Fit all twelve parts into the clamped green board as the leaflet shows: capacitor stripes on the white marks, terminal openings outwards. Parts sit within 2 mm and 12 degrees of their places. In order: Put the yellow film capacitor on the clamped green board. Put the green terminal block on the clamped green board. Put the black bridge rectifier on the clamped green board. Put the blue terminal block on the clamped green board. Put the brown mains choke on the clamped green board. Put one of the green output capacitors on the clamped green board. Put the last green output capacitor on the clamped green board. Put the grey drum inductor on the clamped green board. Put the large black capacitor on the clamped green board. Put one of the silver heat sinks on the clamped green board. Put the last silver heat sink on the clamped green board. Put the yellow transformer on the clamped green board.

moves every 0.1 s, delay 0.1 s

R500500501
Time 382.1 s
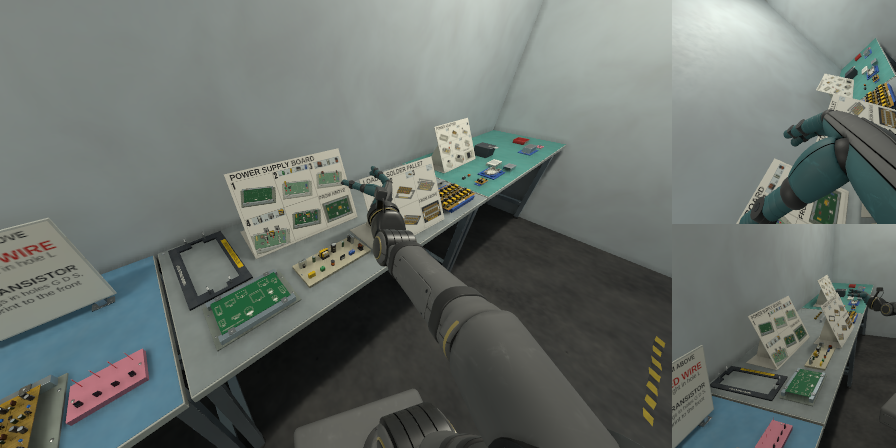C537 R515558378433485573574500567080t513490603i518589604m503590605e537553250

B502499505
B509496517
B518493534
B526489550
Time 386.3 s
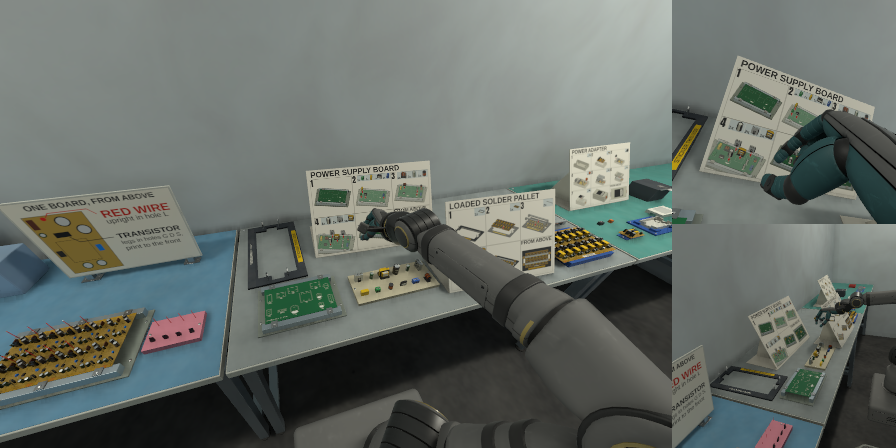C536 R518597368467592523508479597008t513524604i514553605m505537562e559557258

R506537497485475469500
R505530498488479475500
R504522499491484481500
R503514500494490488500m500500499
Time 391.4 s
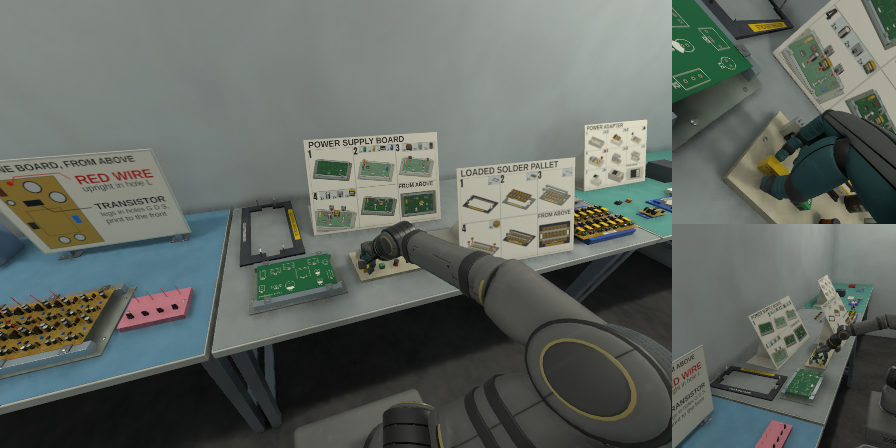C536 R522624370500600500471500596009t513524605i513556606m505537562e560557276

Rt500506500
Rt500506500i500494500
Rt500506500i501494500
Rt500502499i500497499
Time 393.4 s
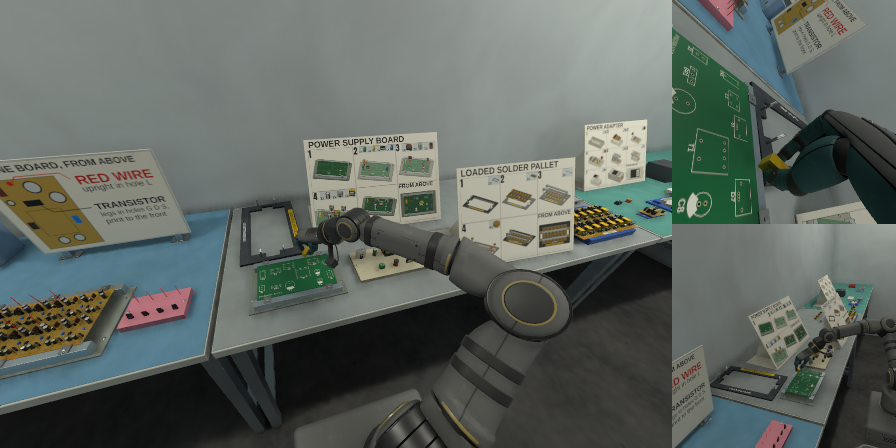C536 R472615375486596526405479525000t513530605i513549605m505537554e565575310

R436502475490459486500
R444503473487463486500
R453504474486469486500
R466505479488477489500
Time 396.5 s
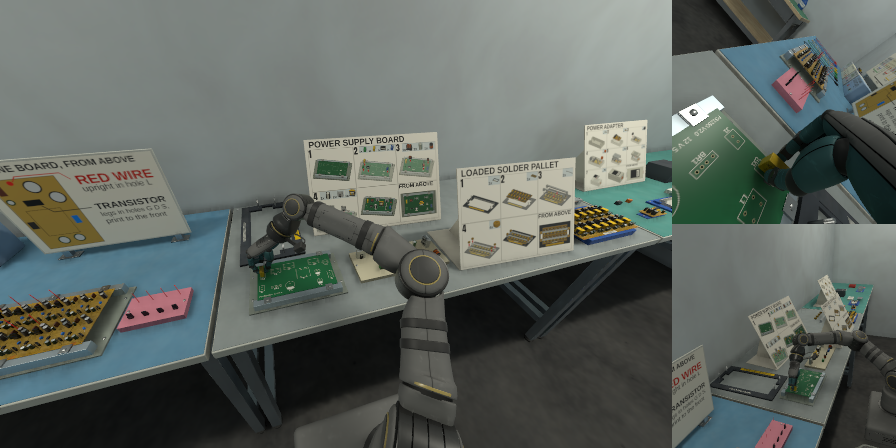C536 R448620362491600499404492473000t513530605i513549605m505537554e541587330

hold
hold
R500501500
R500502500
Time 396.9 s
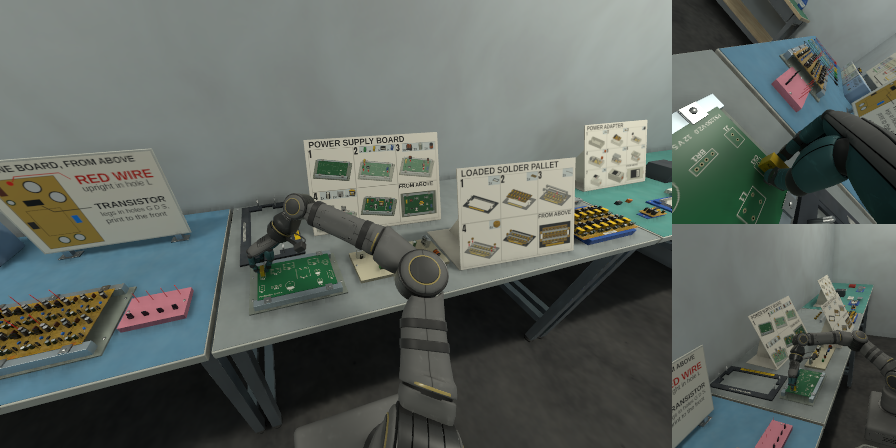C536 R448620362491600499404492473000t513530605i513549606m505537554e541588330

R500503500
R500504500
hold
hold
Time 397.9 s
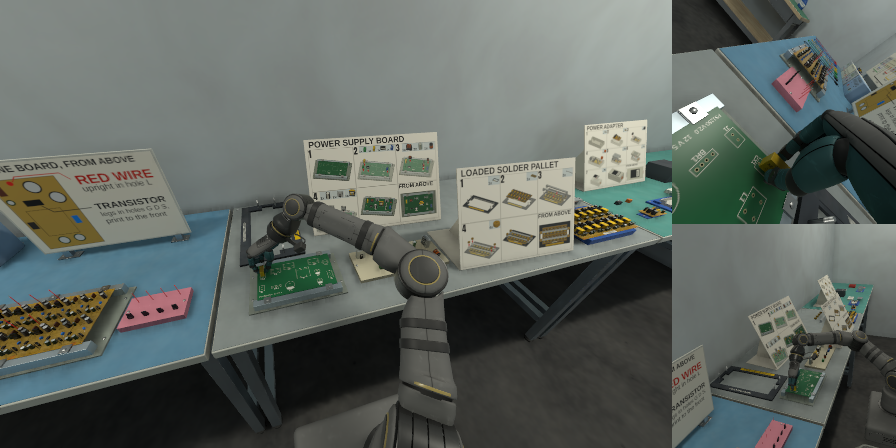C536 R448620362492600499404492473000t512530605i513549606m505537554e541587330

hold
hold
hold
R501500500500501500500
R501501500
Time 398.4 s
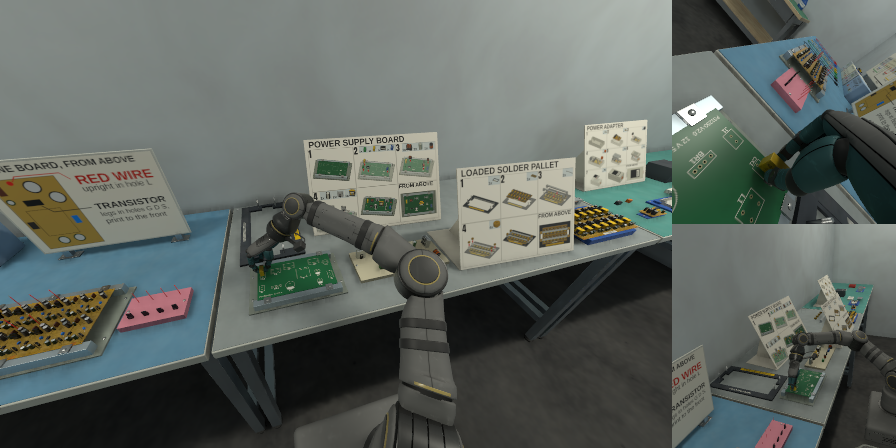C536 R448619362492600499404492473000t512530605i513549606m505537554e541587330

R501501499500501499500
R501501499
hold
R500500499
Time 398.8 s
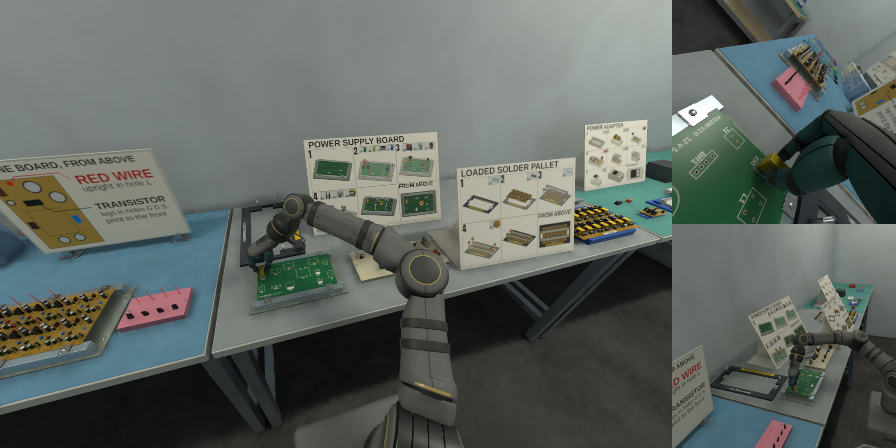C536 R448620362492600499404492474000t512530605i513549606m505537554e541587329

R499500500
R499500501
hold
R501500502
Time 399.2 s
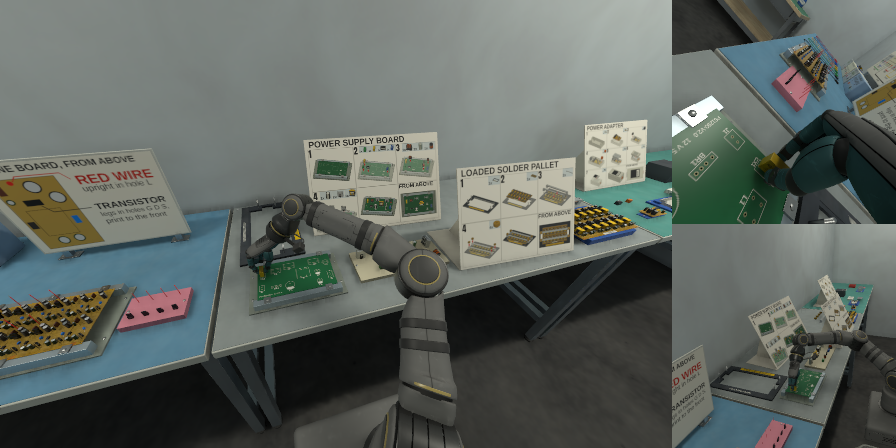C536 R448620362492600499404492474000t512530605i513549606m505537554e540587330

hold
R502500501
R501501500
R501502499
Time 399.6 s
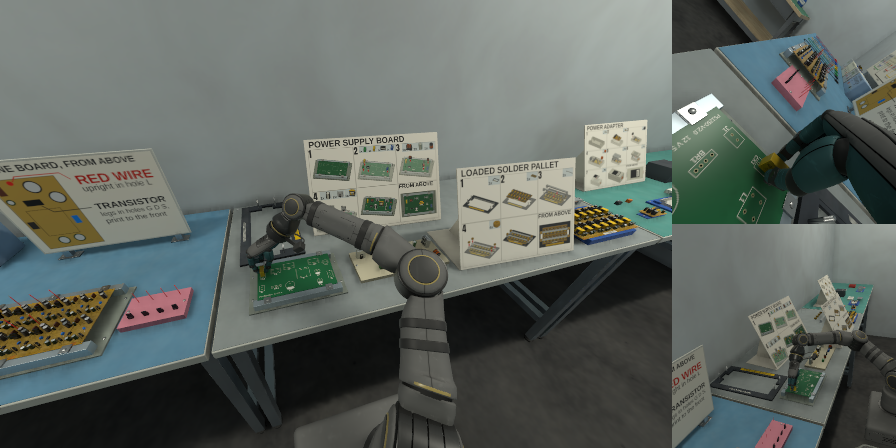C536 R448620362492600499404492474000t512530605i513549606m505537554e541587330

R500502499
R500502500e502504501
R500501500
hold
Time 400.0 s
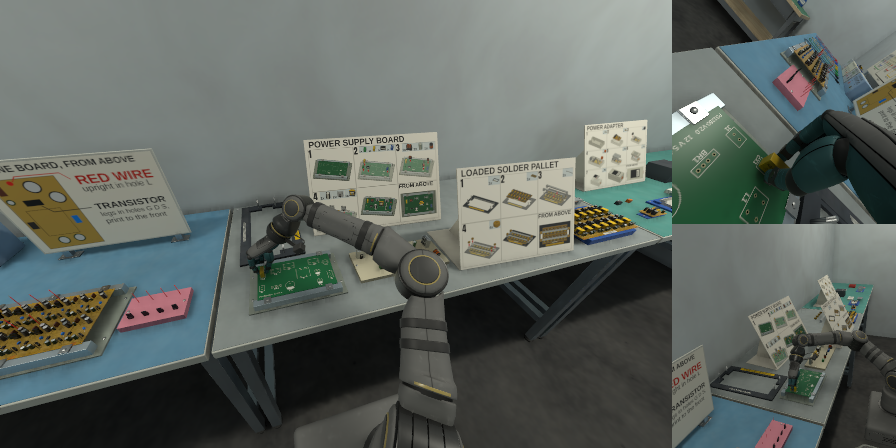C536 R448621362492600499404492474000t512530605i513549606m505537554e541588330

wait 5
R500500500
hold
Rt502507498
hold
hold
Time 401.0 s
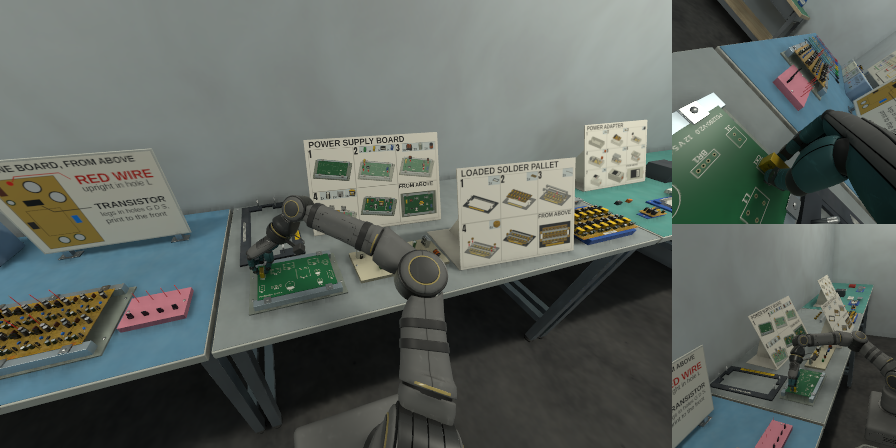C536 R448621362492600499404492474000t513530605i513549606m505537554e541588330

Rt501504499i501496499
R501501500t499500500i500501500
Rt500499500
Rt500498500i500502500
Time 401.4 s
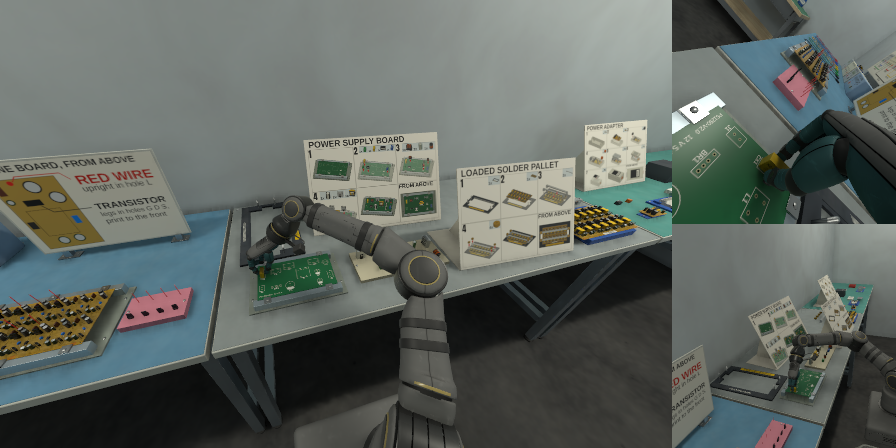C536 R448621362492600499404492474002t513529605i513551606m505537554e541588330

R500500501t500498500
Rt500497500i499503500
R500498501t500490500i499507500m500500502
R501495500t500489499m500500503
R503487502502500501500t500490499i500504500m500500503
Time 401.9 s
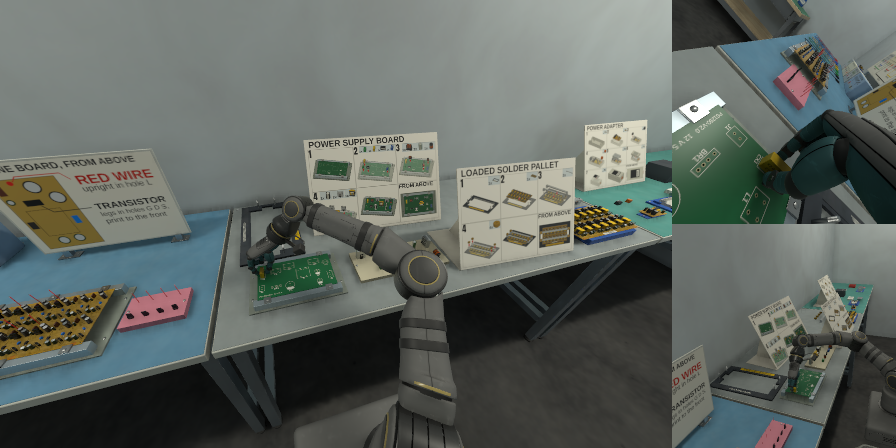C536 R448621362492600499404493474010t513523605i513556606m505537555e541588330

R509479505504501503500t500498500
R524475514509501506500t500502500m500500502
R541477523514501509500
R558483529518500510500m500500502
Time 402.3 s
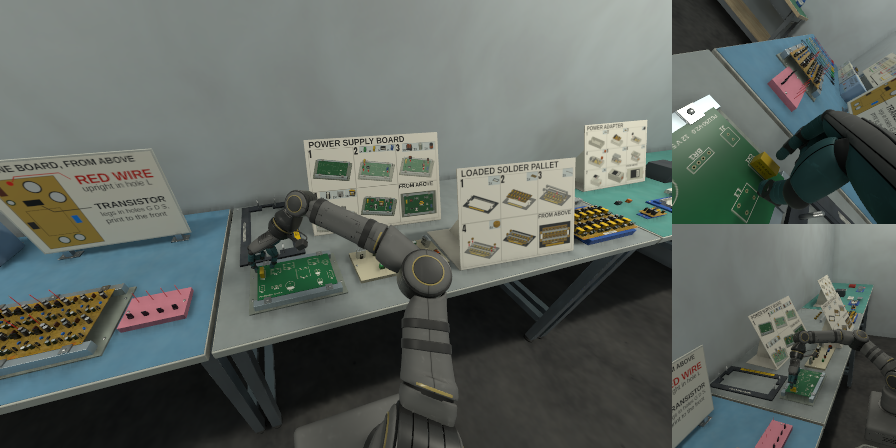C536 R452615365489599505404490474016t513519604i513559606m505537558e546586328

R569488531519500508500m500500502
R575493528517500503500m500500502
R578496524513501499500m500500502e545509477
R580498517508501495500m500500502e537507478
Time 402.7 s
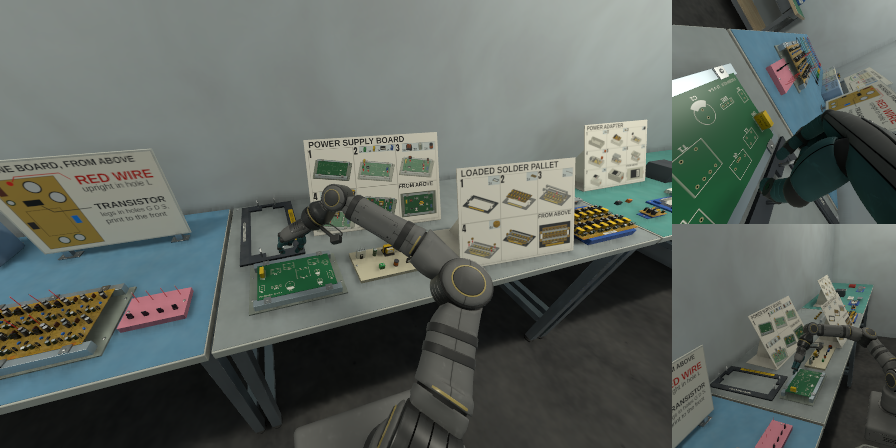C536 R473611375481595525405488472015t513520604i513559606m505536561e563588321

R582500511503501492500
R582500504497501490500
R582502499492500489500
R581504494486500489500
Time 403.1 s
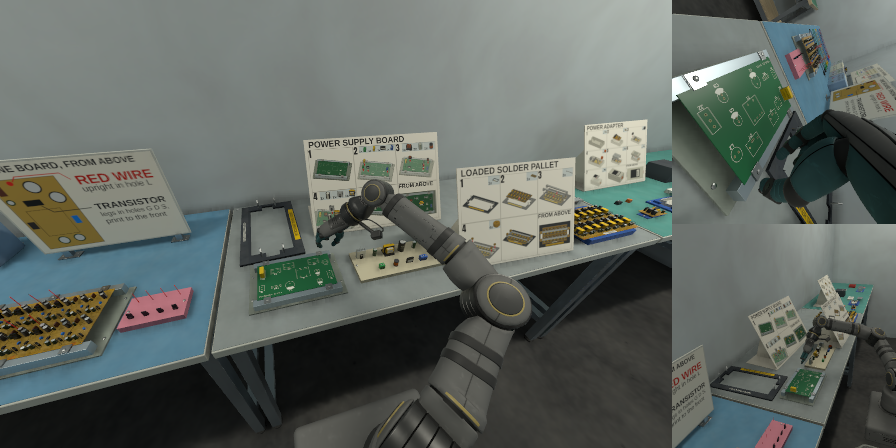C536 R503611379490596527404497473014t513520604i513559606m505536562e573590314

R579507489482500490500
R571512487480500492500
R561518486480500494500e506501494
R541522489485499497500e505503496
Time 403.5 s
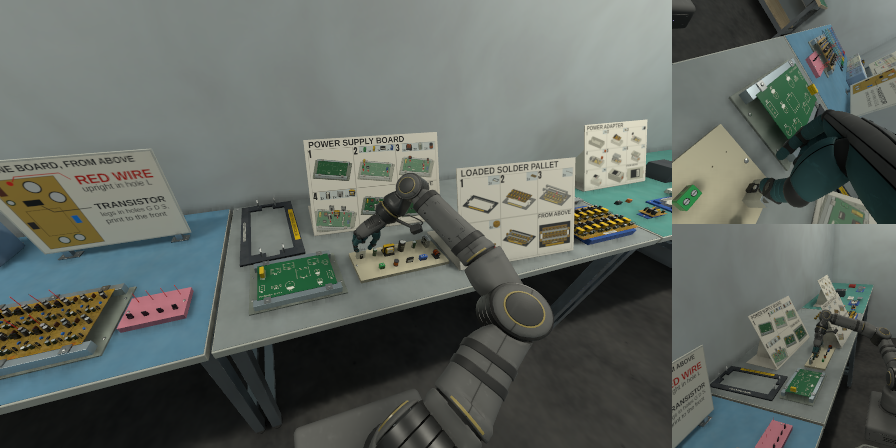C536 R525614376498599511404501473015t513520604i513559606m505536562e576590311

R524523493490500498500e503499496
R510516497
R503509499
hold
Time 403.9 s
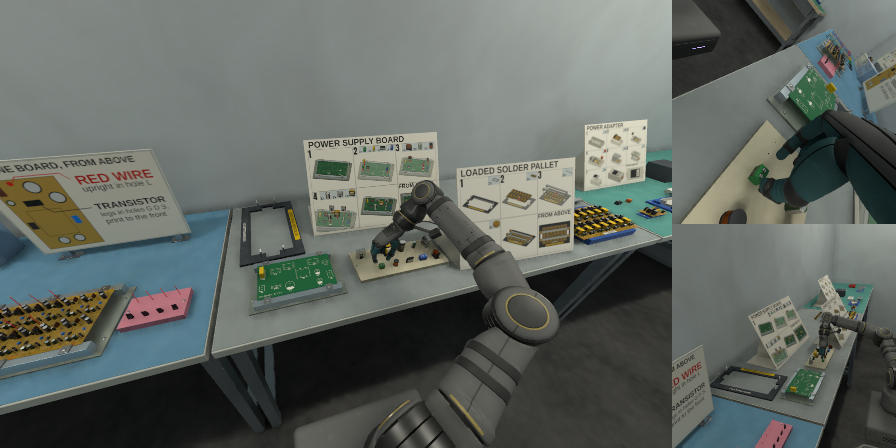C536 R533620373500600500404500472015t513520604i513559606m505536562e577590310

hold
hold
R500504500
R500508500
R500512500
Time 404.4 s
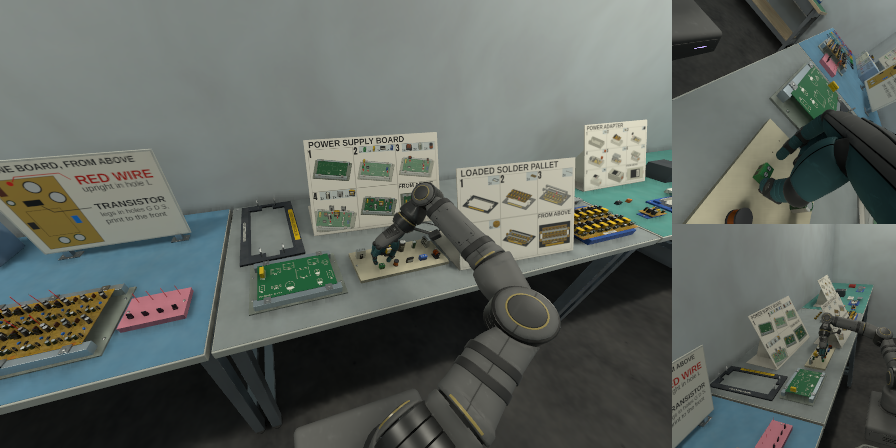C536 R533621373500600500404500473015t513520604i513559606m505536562e578590309

R500512500
R500509500
hold
hold
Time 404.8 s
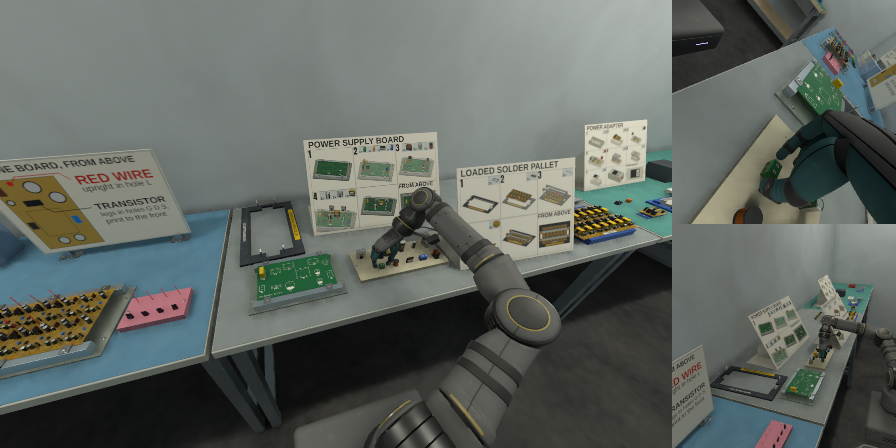C536 R533625373500600500404500473015t513520604i513559606m505536562e578592309

hold
hold
Rt500504500i500493499
hold
Rt500504500i500494500
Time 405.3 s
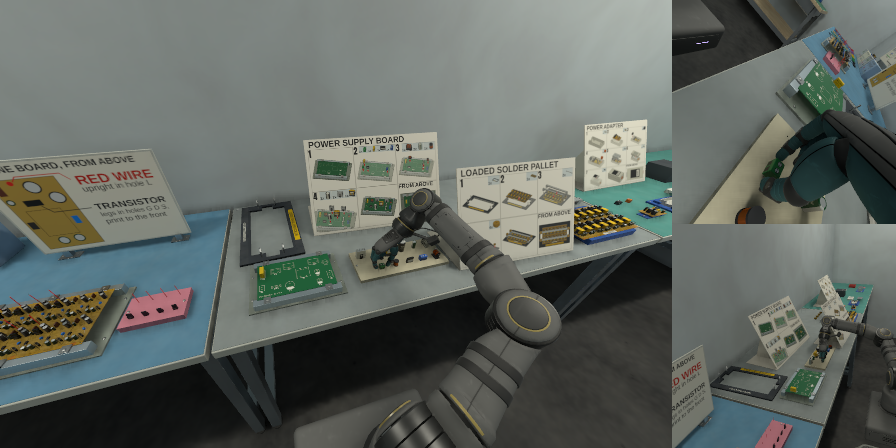C536 R533625373500600500404500473009t513523604i513554605m505536562e578592309

Rt500504500i501496500
Ri501496500
Rt500499500i500497500
Rt500503499i500495499
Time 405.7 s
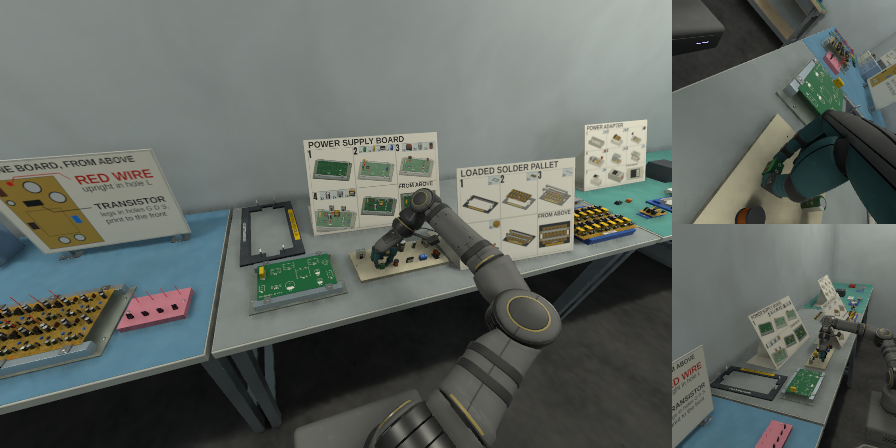C536 R533625373500600500404500473006t513525605i513551606m505536562e578592309

Rt501506498i501493497m500500497
R499495501
R498487501501501500500t500507499i501493498
R488479504504505500500m500500497
